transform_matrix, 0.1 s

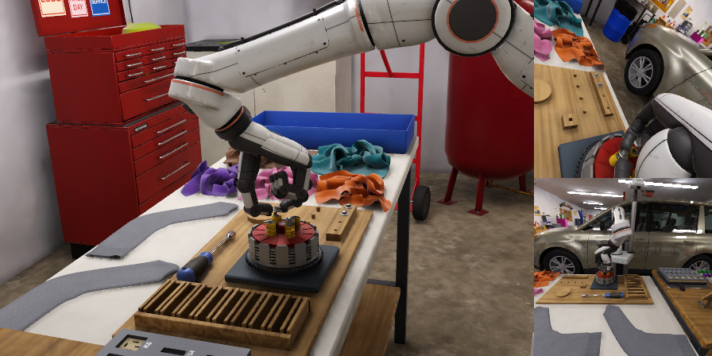R 646 137 108, -1 0 -100, -45 -89 1, 4, tips 23 48 153, 26 85 156, 9 62 95, -14 59 85, -30 57 77. Base. Camera 10 933 506, 61 -74 -30, -78 -63 -4
matrix: 0.893 -0.450 -0.009 0.646 -0.450 -0.893 -0.003 0.137 -0.007 0.007 -1.000 0.108; gripper: 0.004; thumb: 0.023 0.048 0.153; index: 0.026 0.085 0.156; middle: 0.009 0.062 0.095; ring: -0.014 0.059 0.085; little: -0.030 0.057 0.077
base: 0.000 0.000 0.000

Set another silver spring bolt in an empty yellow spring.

matrix: 0.893 -0.450 -0.009 0.646 -0.450 -0.893 -0.003 0.138 -0.007 0.007 -1.000 0.116; thumb: 0.023 0.049 0.153; ring: -0.014 0.060 0.084; little: -0.030 0.058 0.076
